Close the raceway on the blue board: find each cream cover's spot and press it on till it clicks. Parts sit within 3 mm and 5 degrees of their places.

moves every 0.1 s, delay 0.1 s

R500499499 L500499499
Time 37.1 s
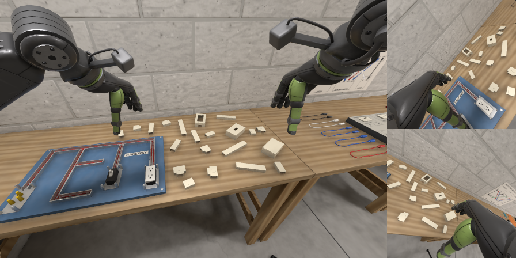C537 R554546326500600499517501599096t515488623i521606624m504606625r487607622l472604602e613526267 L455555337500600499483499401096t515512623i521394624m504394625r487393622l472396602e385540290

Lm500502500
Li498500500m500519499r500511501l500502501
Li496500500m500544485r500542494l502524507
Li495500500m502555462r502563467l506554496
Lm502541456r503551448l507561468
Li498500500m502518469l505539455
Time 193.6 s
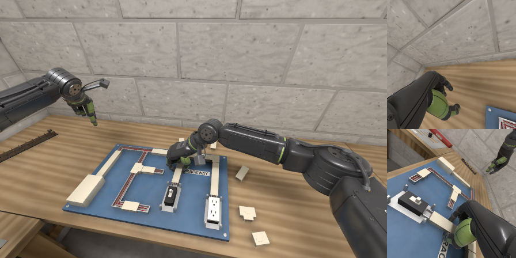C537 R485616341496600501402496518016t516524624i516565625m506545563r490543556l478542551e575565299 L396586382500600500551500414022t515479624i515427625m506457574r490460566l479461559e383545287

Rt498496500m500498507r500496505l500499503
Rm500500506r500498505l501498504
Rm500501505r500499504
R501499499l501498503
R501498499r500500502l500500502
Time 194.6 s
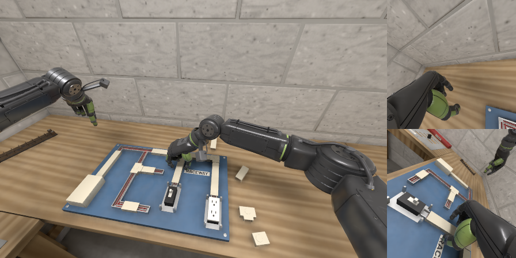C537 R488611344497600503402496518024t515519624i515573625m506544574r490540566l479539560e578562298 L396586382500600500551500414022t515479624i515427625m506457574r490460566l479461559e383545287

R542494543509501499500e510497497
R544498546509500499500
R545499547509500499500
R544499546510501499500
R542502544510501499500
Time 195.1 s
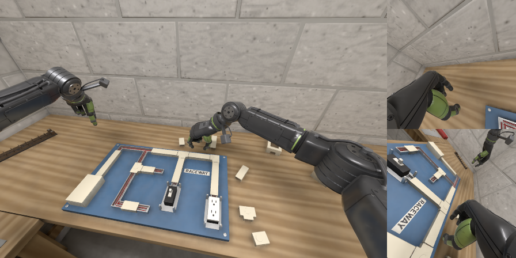C537 R508608366498598518402495518024t515520624i515573625m506544574r490540566l479539560e580562297 L396586382500600500551500414022t515479624i515427625m506457574r490460566l479461559e383545287

R538505539509501499500
R527510527506500499500
R515513514504500499500
R506508505
R502502500
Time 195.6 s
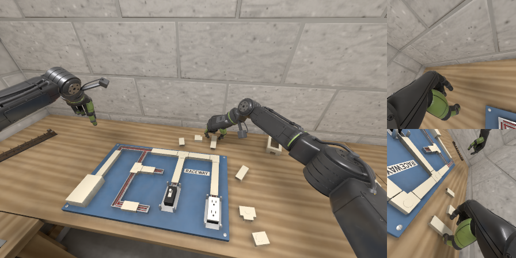C537 R525613384500596530402494518024t515520624i515573625m506544574r490540566l479539560e576566298 L396586382500600500551500414022t515479624i515427625m506457574r490460566l479461559e383545287

hold
hold
R500503497
R500508496500500499500e499501500
R501511497e497501501
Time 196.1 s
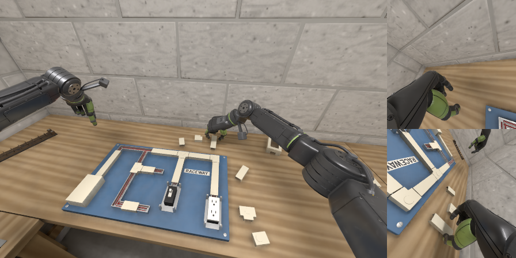C537 R525614384500595530402494519024t515520624i515573625m506544574r490540566l479539560e576567298 L396586382500600500551500414022t515479624i515427625m506457574r490460566l479461559e383545287

R501509498t500505500i500495500
R500508498
R500504499i500495500
R500501499t500504500i500495500
Rt500504500i500495500
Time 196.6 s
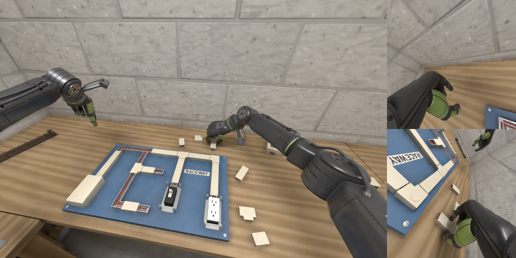C537 R525620384501595530402495518017t515524624i515569625m506544574r490540566l479539560e576569298 L396586382500600500551500414022t515479624i515427625m506457574r490460566l479461559e383546287

Rt500504500i500495500
Rt500504500i500495500
Rt500503499i500496499
Rt501508498i501492497m500500497r500501498l500501498
Rt501512497i502488496r500500497l501500497
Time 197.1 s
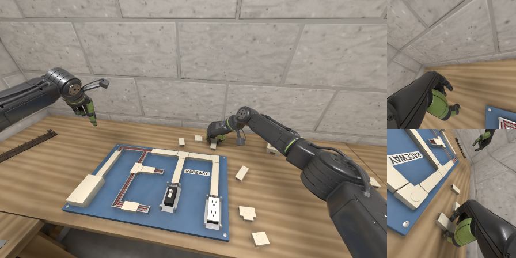C537 R525620384501595530402495519012t515527624i515564625m506544574r490540566l479539559e576569298 L396586382500600500551500414022t515479624i515427625m506457574r490460566l479461559e383545287

Rt501512497i502489497m500500497l501501497
R501497498t501513497m500500497r500500497l501501497
R501488498i501489497m500500497r500500497
R499477497m500500497l500500498
R488467489m500500497r500500497l500500498
